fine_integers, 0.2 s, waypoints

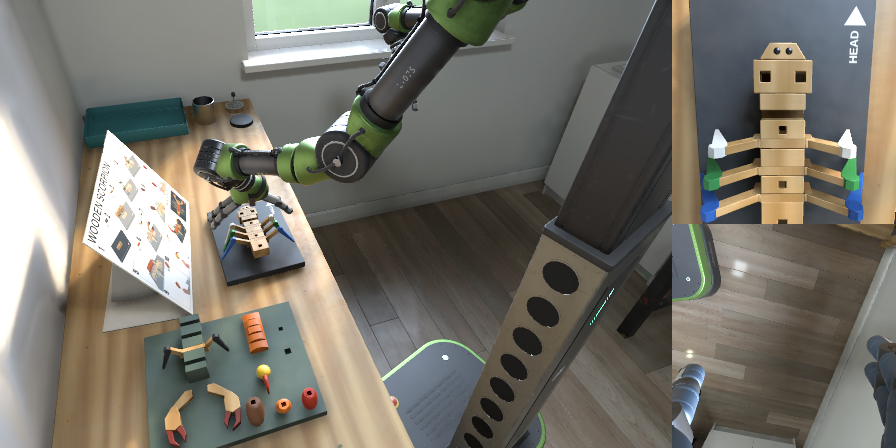R 646 -265 208, 0 0 -100, 100 0 0, 126, tips 0 -75 146, 12 74 147, -12 74 147. L 549 348 80, 20 -7 -98, -38 -92 -1, 126, tips 0 99 130, 12 -101 129, -12 -98 132. Base. Camera -266 764 851, 57 -49 -66, -63 -77 3
64632,-26549,20754,-22201,-22199,34,12610,0,-7484,14559,1151,7362,14674,-1152,7362,14674,54935,34786,8047,30326,-6027,3258,12610,0,9864,12996,1151,-10135,12944,-1152,-9781,13187,0,0,0

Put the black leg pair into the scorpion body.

64643,-26537,20745,-22206,-22205,15,12610,0,-7483,14560,1151,7360,14675,-1152,7360,14675,54940,34774,8067,30326,-6027,3257,12610,0,10301,12641,1151,-10269,12829,-1152,-10231,12830,0,-2,0
